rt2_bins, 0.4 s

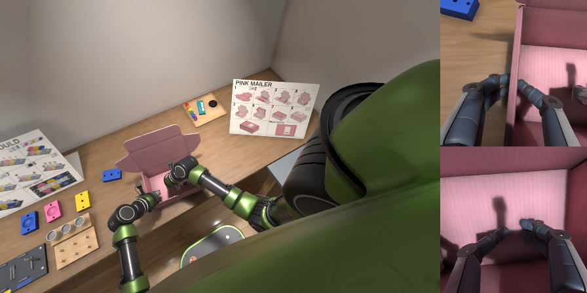R 450 -23 20, 17 -8 -98, -11 -99 6, 19, tips 0 -16 144, 12 19 146, -12 21 146. L 463 118 40, 54 -2 -84, -11 -99 -4, 5, tips 0 12 148, 12 -10 145, -12 -10 145. Base. Camera 87 -35 914, 42 -26 -87, -52 -85 0

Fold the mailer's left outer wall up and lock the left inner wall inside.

0 132 129 177 142 132 108 206 128 127 127 128 128 128 128 128 128 128 128 128 128 128 128 254 128 128 128 128 128 128 128 128 128 128 128 128
